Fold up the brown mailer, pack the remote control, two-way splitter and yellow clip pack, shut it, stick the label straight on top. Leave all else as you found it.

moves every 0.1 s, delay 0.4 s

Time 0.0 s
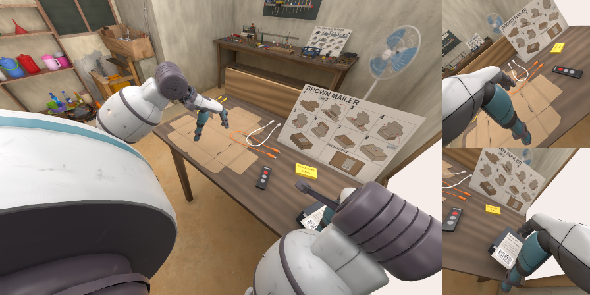C544 R572608291500600500580500560119t521486652i530630654m506630655e508646231 L491601379500600500420500439119t521514652i530370654m506370654e378603326 E553544

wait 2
B499503500
B497505501
B496508501
B495510502
B493513502
B492515502
B491518502
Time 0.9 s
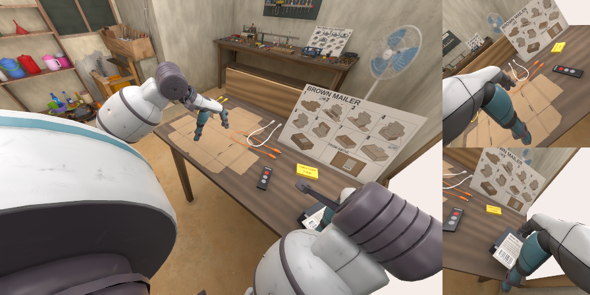C544 R572608291500600500580500560119t521486652i530630654m506630655e508646231 L491601379500600500420500439119t521514652i530370654m506370654e378603326 E553544

B490520503
B489522503
B488524504
B486526504
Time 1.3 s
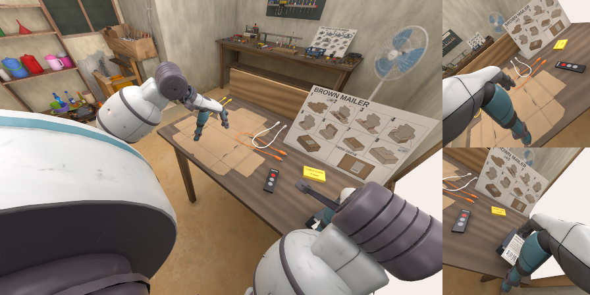C544 R572608291500600500580500560119t521486652i530630654m506630655e508646231 L491600379500600500420500439119t521514652i530370654m506370654e378603326 E553544

B485528504
B485530504
B484532505
B483533505
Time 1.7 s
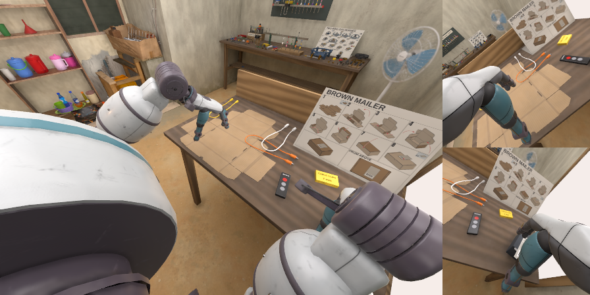C544 R572608291500600500580500560119t521486652i530630654m506630655e509646230 L491601379500600500420500439119t521514652i530370654m506370654e380603326 E553544

B482534505
B482536505
B481537505
B481538506
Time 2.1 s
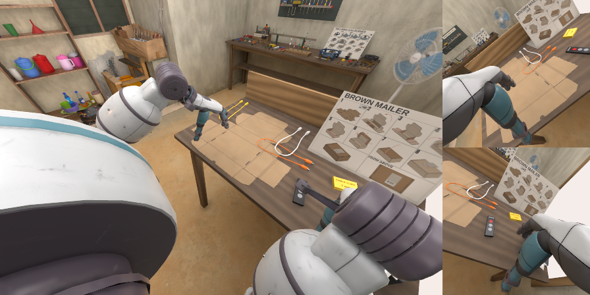C544 R572608291500600500580500560119t521486652i530630654m506630655e508646231 L491601379500600500420500439119t521514652i530370654m506370654e378603326 E553544

B480538506
B480539506
B480540506
B480540506
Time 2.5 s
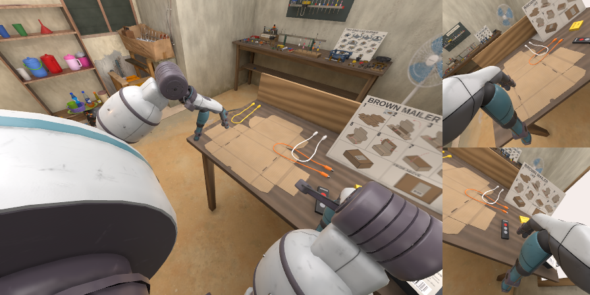C544 R572608291500600500580500560119t521486652i530630654m506630655e508646231 L491601379500600500420500439119t521514652i530370654m506370654e378603326 E553544

B479540505
B479540505
B480539506
B480539506
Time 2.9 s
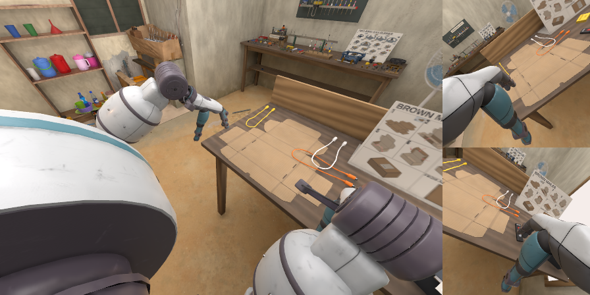C544 R572608291500600500580500560119t521486652i530630654m506630655e508646231 L491601379500600500420500439119t521514652i530370654m506370654e378603326 E553544

B480539506
B480538506
B481537506
B482536505
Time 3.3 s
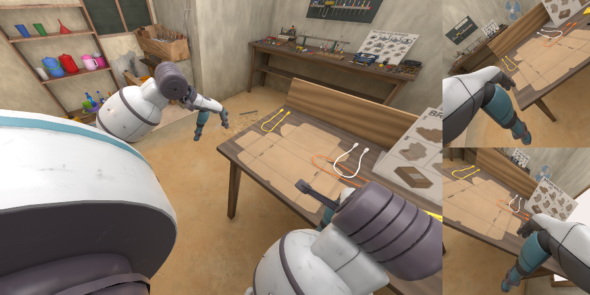C544 R572608291500600500580500560119t521486652i530630654m506630655e508646231 L491601379500600500420500439119t521514652i530370654m506370654e378603326 E553544

B482535505
B483534505
B484532505
B484531504
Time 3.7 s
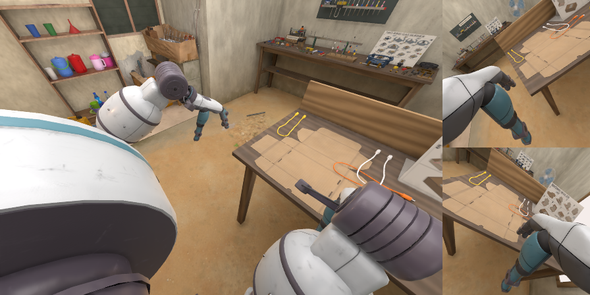C544 R572607291500600500580500560119t521486652i530630654m506630655e508646231 L491601379501600500420501439119t521514652i530370654m506370654e378603326 E553544

B485529504
B486527504
B487525504
B488523503
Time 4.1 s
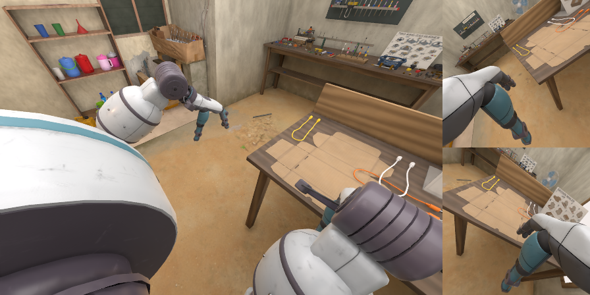C544 R572608291500600500580500560119t521486652i530630654m506630655e508646231 L491601379500600500420500439119t521514652i530370654m506370654e378603326 E553544

B489521503
B491519503
B492516502
B493514502
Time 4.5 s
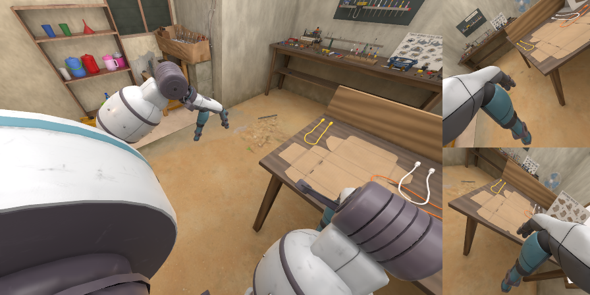C544 R572608291500600500580500560119t521486652i530630654m506630655e508646231 L491601379500600500420501439119t521514652i530370654m506370654e378603326 E553544

B494512502
B495509502
B497506501
B498504500
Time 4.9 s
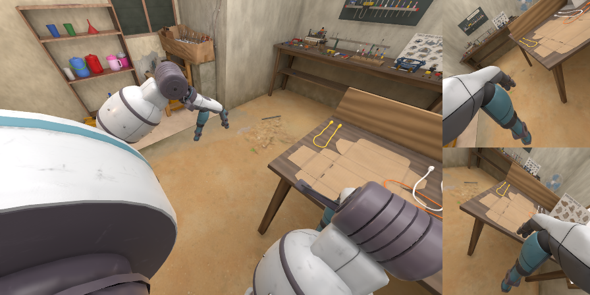C544 R572608291500600500580500560119t521486652i530630654m506630655e508646230 L491601379500600500420500439119t521514652i530370654m506370654e379603326 E553544

hold
hold
hold
E497499
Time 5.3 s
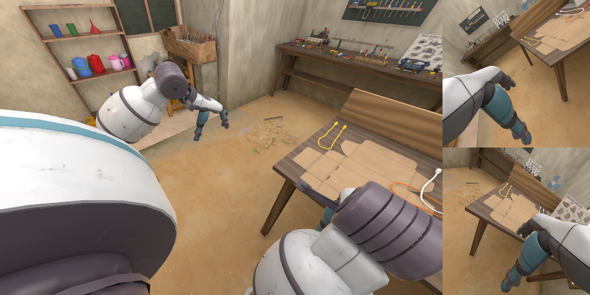C544 R572607291500600500580500560119t521486652i530630654m506630655e508646231 L491601379501600500420501439119t521514652i530370654m506370654e378603326 E553544

E481495
E451488
E417480
E387473
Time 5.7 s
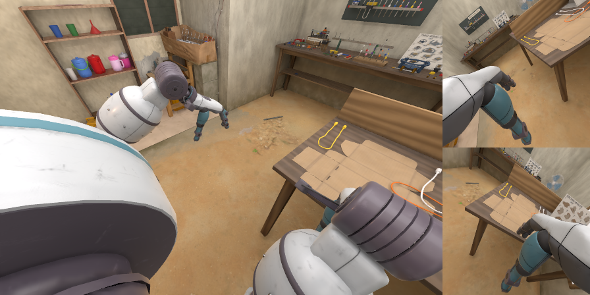C544 R572608291500600500579500561119t521486652i530630654m506630655e508646231 L490601379500600500421500439119t521514652i530370654m506370654e377603325 E553544

E370469
E367468
E379471
E404477
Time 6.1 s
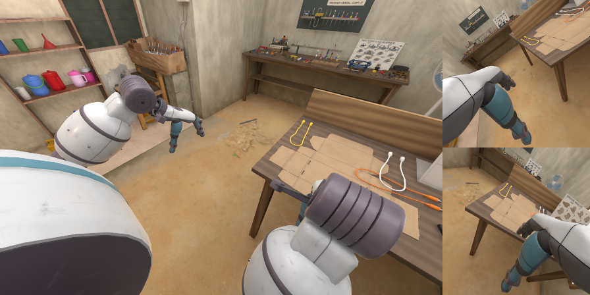C539 R546609311500600500553500585119t521486652i530630654m506630655e507648232 L438602365500600500447500415119t521514652i530370654m506370654e352605275 E532539

E440486
hold
hold
hold
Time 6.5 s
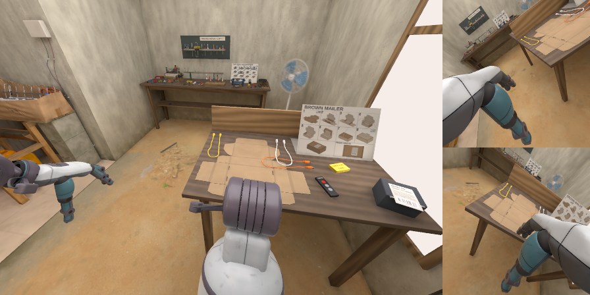C533 R504612321500600500509500600119t521486652i530630654m506630655e505650233 L384605321500600500491500400119t521514652i530370654m506370654e347607202 E506533

hold
hold
hold
hold
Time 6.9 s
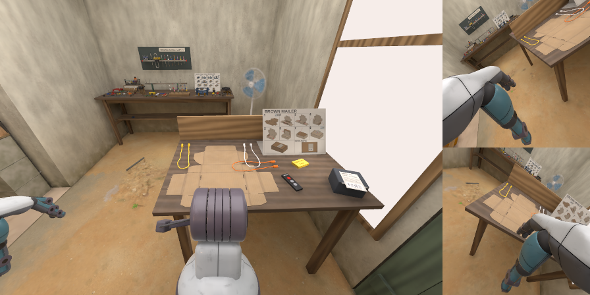C532 R495612321500600500499500600119t521486652i530630654m506630655e505651233 L375605308500600500501500400119t521514652i530370654m506370654e351608186 E500531

Lt518490503i501493497m500497500
Lt556457498i503479490m500483497
Lt573420477i506462476m500471493
Lt550396452i506462473m500457482
Lt501402443m501464480
Lt476437462i502489489m501478484
Lt476471483i501495495m500487488
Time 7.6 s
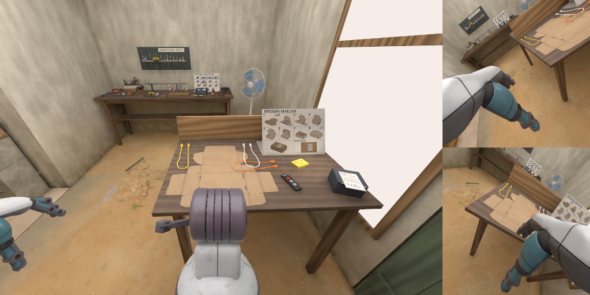C532 R495612321500600500499500600119t521486652i530630654m506630655e505651233 L375605308500600500501500400102t578474649i533351644m506352652e351608186 E500531

Lt487490495i500499499
Lt493496499
Rt518510503i501507497m500503500 Li500499498
Rt556543498i503521490m500517497 Lt500500499
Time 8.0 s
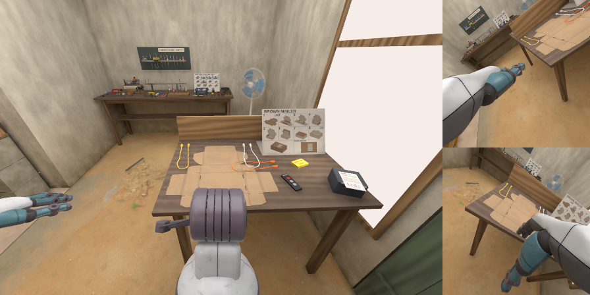C532 R495612321500600500499500600119t521486652i530630654m506630655e505651233 L375605308500600500501500400034t578375593i537328626m506313628e351608186 E500531

Rt573580477i506538476m500533491 Lt501500500i500499499
Rt550604452i506538473m501544481 Lt499499500
Rt501598443m501539476
Rt477563462i502511489m500521485 Lt499499500
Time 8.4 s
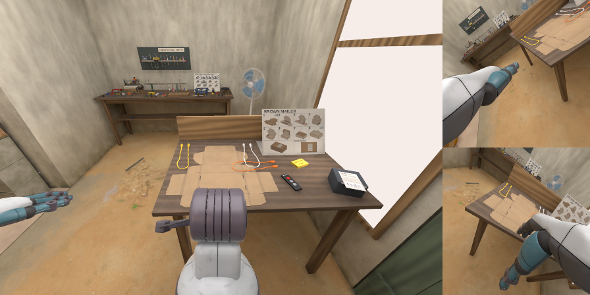C532 R495612321500600500499500600116t546499655i531636651m506636654e505651233 L375605308500600500501500400032t573372592i537329627m506311626e351608186 E500531

Rt476529483i501505494m500510490 Li500498498
Rt487510495i501502497m500504495 Lt500500499i501496496
R501501501t493504499 L502501501t499500500
R507503510500496500500t496502499i501507492e518506513 L514505509501502500500i501497495
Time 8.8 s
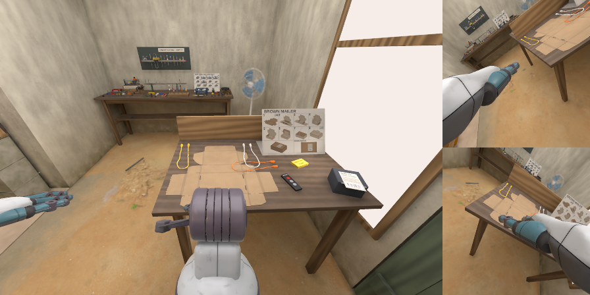C532 R495612321500600500499500600040t587617597i537671627m506685630e505651233 L375605308500600500501500400034t574373592i537327625m506311626e351608186 E500531

R514507520501491501500t499500501e537510525 L529509519502505499500i500499498
R521509528501488501500t500500499e549511530 L539512527503507499500
R523510531501487501500t499501499e554509530 L542514529503507499500
R523510531501487502500t499501499i500500499e558507529 L542514528504507499500
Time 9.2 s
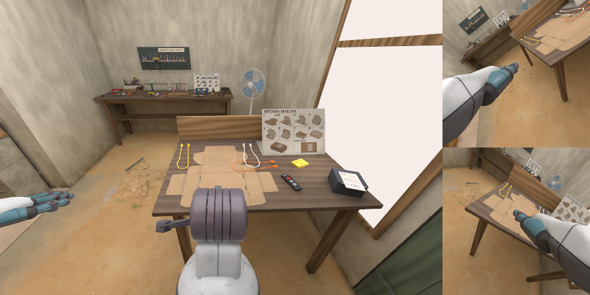C532 R497613324500600500495500600033t573628592i537673625m506689626e508652236 L380607311500600502499502400035t573372592i538323620m506311626e351607188 E500531

R522510530501488502500e561505526 L541514527504508498500
R523510530502488502500i500500499e563501523 L541514528504508498500
R523510531502487502500i500504494e564498521 L542514528504507498500
R523510531501487502500e565494519 L543514528504507498500e505510536
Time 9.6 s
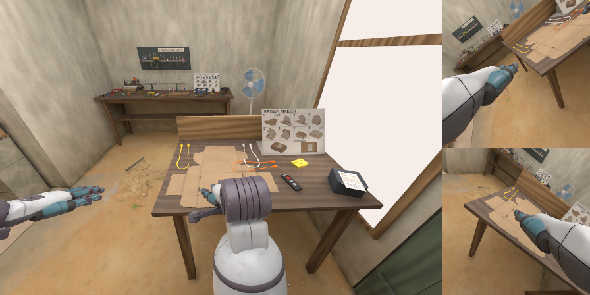C532 R504617334499600501478499598034t573628592i538675623m506689626e530655249 L395612322501600505490505401035t573372592i538323619m506311626e346604198 E500531

R523510531501487502500e565490517 L543513529504507498500e512518537
R523510531502487503500e565486514 L542514529504507498500e518524537
R523510531502487503500e563484513 L542514528504508498500e523528536
R524509531501487502500e547485511 L543514528504508498500
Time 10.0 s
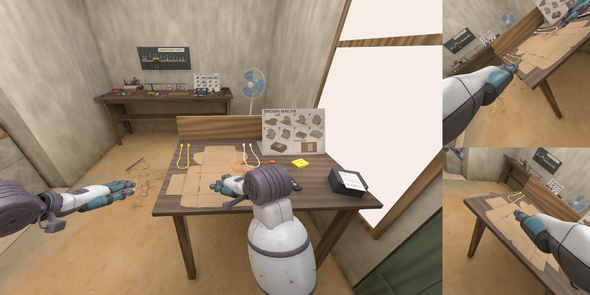C532 R515622349498600503458496590033t573628592i537674624m506689626e557654259 L415619336504599510478510403035t573372592i538323619m506311626e345603213 E500531

R523510530501487502500e528488509 L543514528504507498500
R522510531502487503500 L542514529504507498500
R522511531502488502500 L542514528504507498500
R523509531502488502500 L542514528504507498500
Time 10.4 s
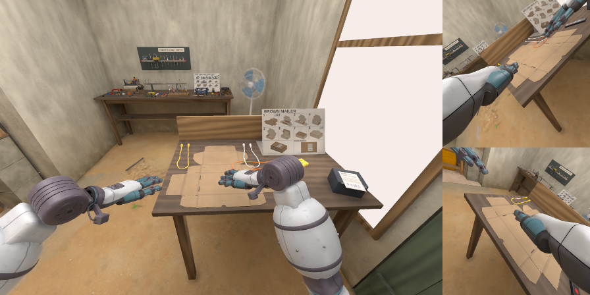C532 R523626361496600504442495582033t573628592i537674624m506689626e582647266 L431624347507599513468515406035t572372592i538323619m506311626e353614230 E500531

R523510530501487502500 L542514528504508499500
R522510530501487501500 L542514528504508499500
R522510531502488501500 L542514529504507498500
R522509531502488502500 L542514529504507498500
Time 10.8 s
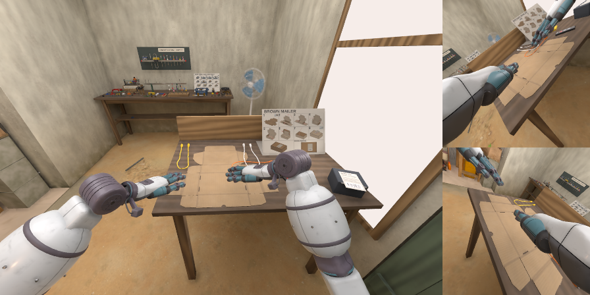C532 R532630374493600504428492569033t573628592i537674624m506689625e590642271 L449630359510598517459520411035t572372592i538323619m506311626e366624244 E500531

R522509530502487501500 L542514528504507498500
R523510530502487501500e502482523 L542514528504507498500
R522510529501488501500 L541515528503507498500
R519513527501489501500 L537519526503506499500
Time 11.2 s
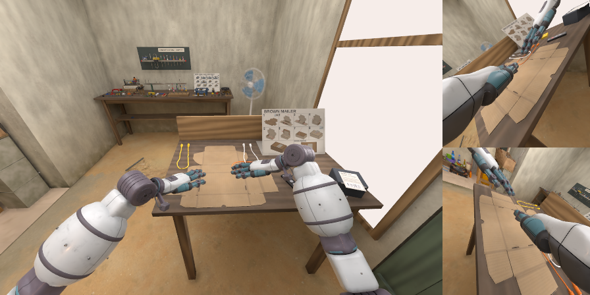C532 R543635389489599504415489551033t573628592i537674624m506689625e594635279 L470637373514597521449525418035t572372592i538323619m506311626e380631256 E500531

R517515524501491500500 L531524522503505499500
R512520515501494500500 L520531513503504499500
R506522508501496500500 L508535505
R502523503 L500533499500500500500
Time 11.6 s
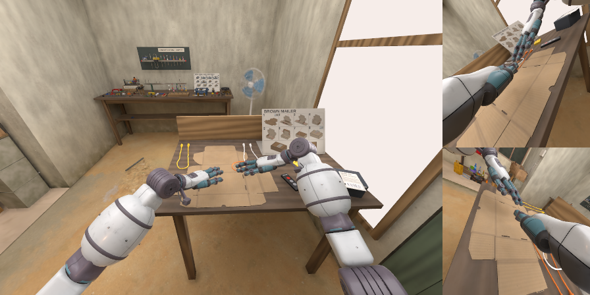C532 R551640402487599504407486534033t573628592i537674624m506689626e595626289 L486644385518596523441529424035t572372592i538323619m506311626e393634267 E500531

R500521501 L497524497498500501500
R500518500 L496520496498500502500
R500513500 L496519496498500502500
R500507500 L497516497497500502500m500503503
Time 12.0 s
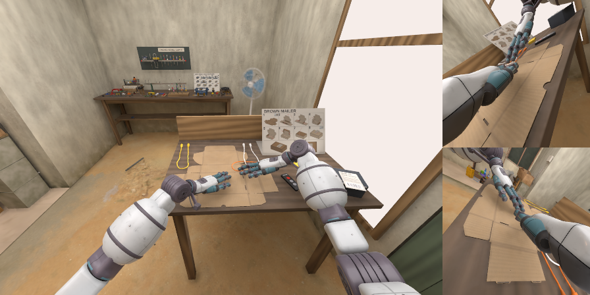C532 R554648405486599504405486529033t573628592i537674624m506689625e594624293 L490657387519595523439530426035t572372592i538323619m506311626e398637267 E500531

Lm501505506
L499509499i501504505m501505507
Li501505506m501506508
Li501505507m501507509
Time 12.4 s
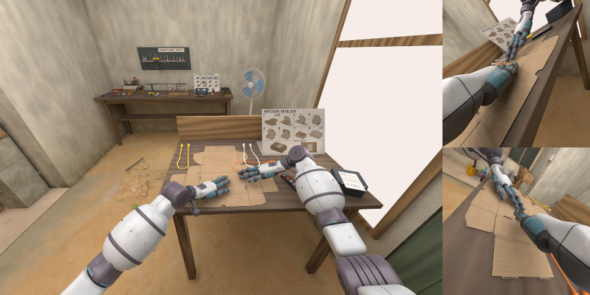C532 R554654405487599504405486529033t573628592i537674624m506689626e593625292 L489662386518596523439529426041t572372592i537318613m506304617e397638265 E500531

Li501506508m501510512
R500501501 L499508499i500507509
R500503501 L499510499i500509511m500511513
L499511494i500509511m500511513
Rm500499501 L499511482i500510512m501512514
Ri501504495m500499502 L498511473i501511513m501513515
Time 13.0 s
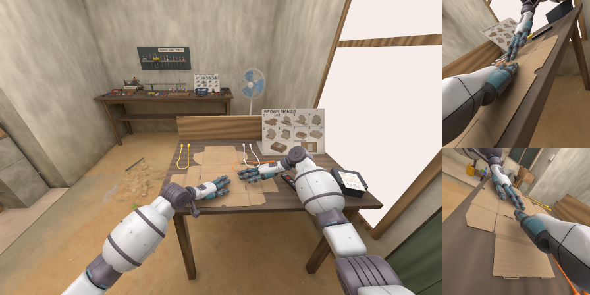C532 R554654405487599504405486529033t573628592i537674624m506689626e593625292 L489662386519595523440530426041t572372592i538318613m506304618e397638264 E500531

Ri501504494 L498511469m502514516
Ri500501498 L499511468i502513514m503515516
R500502501i500500499m499499501 L500512469m503516517
Ri500500499 L500512469i503513513m503516517
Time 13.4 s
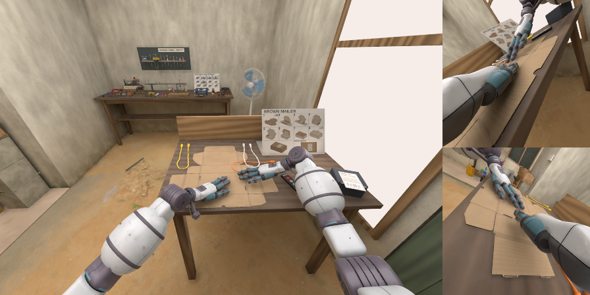C532 R554655405486599504405486529034t573628592i537675623m507690625e593625292 L489662381520595524440531426040t572372592i536319615m505306619e395640260 E500531

Ri500503496 L500513468m504515517
Ri499504495 L500513468i503512512m504516517
Ri499504494 L500513469m505517518
Ri499504494 L499514469i502512512m505516516
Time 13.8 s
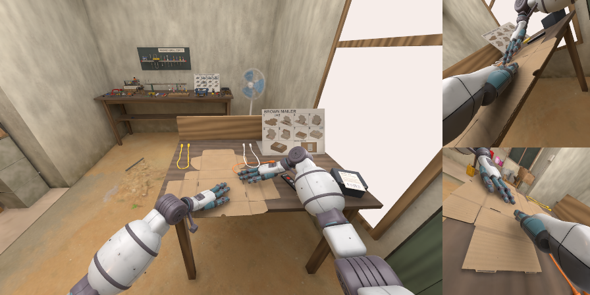C532 R554655405486599504405485529033t573628592i538674624m507690626e593626292 L489661370520595525441532426037t572372592i536321618m504308622e392642250 E500531

Ri500504494 L498514469m506516516
R500501501i500504493 L494514471
Ri501505493 L486514477m506517516
Ri501504495 L479514483m505517516
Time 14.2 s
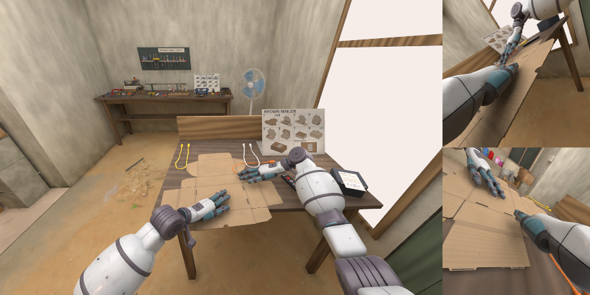C532 R554655405486599504405485529034t573628592i537674623m507690626e593626292 L489661358520594526442533426036t572372592i538322619m504309624e388643241 E500531

Ri501503496m499499501 L475514488m504518517
L472514491i497511511
L471514492m501518517
L475514493m499518517
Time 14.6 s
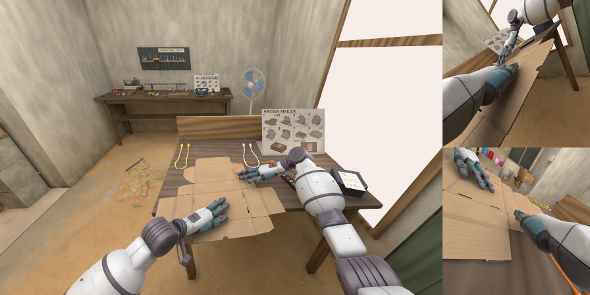C532 R554655405486599504405485529035t573628592i537676621m507690625e593626292 L485661348521594526441533427036t572372592i541323619m508309624e381641233 E500531

Rm499499502 L485514496
Li494511511m498518518
Lm497519518
Rm499500500 Li493510511
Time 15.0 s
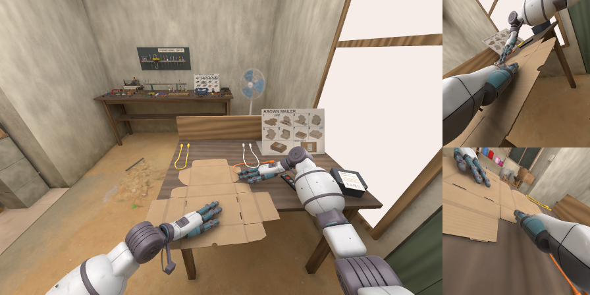C532 R554655405486599504405486529035t573628592i537676621m506690625e593626292 L475661344521594526439533428036t572372592i543323620m510310625e372635228 E500531

R499494501 L496507500493498505500i492510511m497519517
R499478500m499500499 L497492500495498503500i492510510m497519517
R496468493500501499500i500502497m500499500 L496477502496499502500i492509509
R488472478499503499500m501500500 L495466504498501501500i495507506m499514511
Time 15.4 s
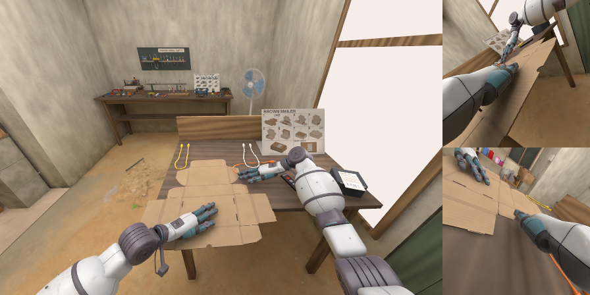C532 R554655405486599504405486529035t573628592i537676621m506690626e593626292 L474661344521594526439533428035t572372592i541324620m509310625e371634227 E500531

R480481465498505498500 L487466509500503500500i502494494m499503503
R476488458498506498500 L472479516500507499500i505490489m500491492
R474491456498506497500i501504495e499523471 L459491523500509498500i505491491m501485487
R474494456498505497500e497521473 L453498526500509498500i502495494m501488489e470461509
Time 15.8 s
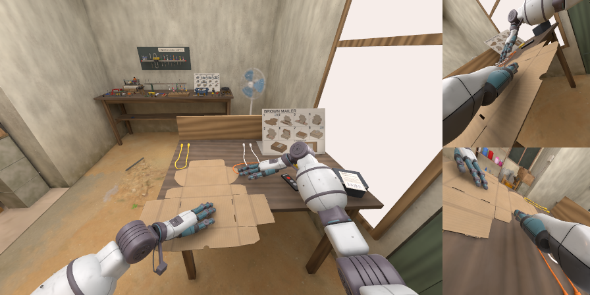C532 R553645402487599504406487530034t573628592i537676622m505689626e595626289 L473654343521594525439533428022t572372592i533333630m506327641e369631230 E500531

R473493457498505498500 L453500526500509498500m500492492e478468508
R474493457497506498500 L454500526501509498500m500495495e485477508
R475493457497506498500i500503497 L455499526501509498500e493487509
R475493456498506498500 L455500526500510498500
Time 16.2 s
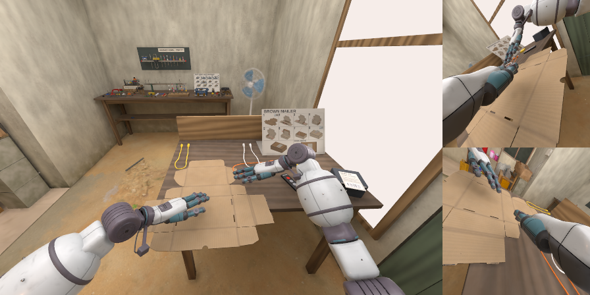C532 R543639384492600504408491539034t573628592i537676621m506690626e596636277 L460646351525594524432535436031t572372592i537324621m506317632e356616235 E500531

R475492457498506497500i500502497 L455500526500510498500
R475493457497505497500i500498502 L455500526500509498500
R475493457497505497500e489511485 L455500526501509499500
R474493457498506498500 L456500526501510499500
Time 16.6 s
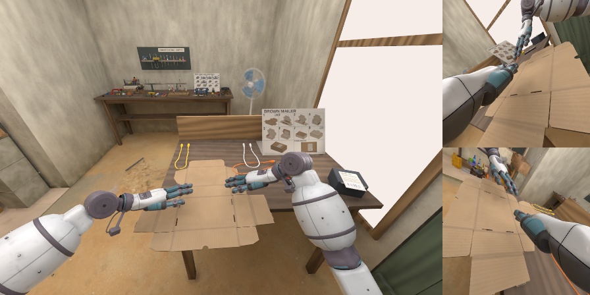C532 R532636365496600502412496547036t573628592i538679618m506690626e594643267 L440645362531593522424538447035t572372592i537323619m506311626e352609239 E500531

R474493457498506498500e497506489 L456500526500509499500
R475493457498505497500e510498497 L456501526500509499500
R477493458497505497500e519491503 L457500525500509500500
R477493461497505498500e519489508 L460500524500509500500
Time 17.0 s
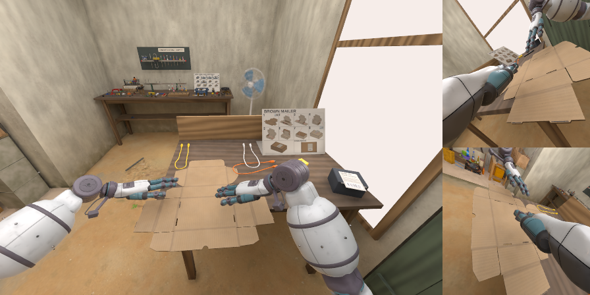C532 R522633346500600499417501555035t573628592i538677619m506690626e590648260 L420645373537591519419541459035t572372592i537323619m506310626e356610248 E500531

R483495470498504499500e517489510 L469500518500507501500
R492498485e510493506 L485502509
hold
hold
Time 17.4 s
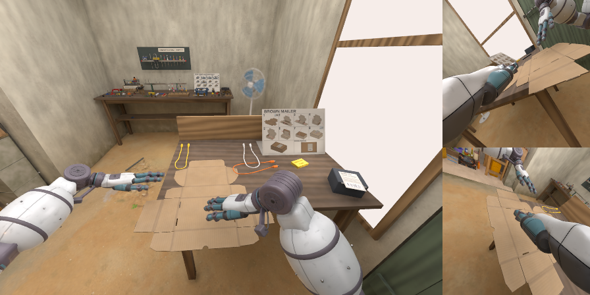C532 R511629327505600497422506562035t573628592i538677620m506690626e597645261 L401644383542590514415544472035t572372592i537323619m506310626e362608264 E500531

hold
R500501501500500500500
hold
R500500500 L500501500
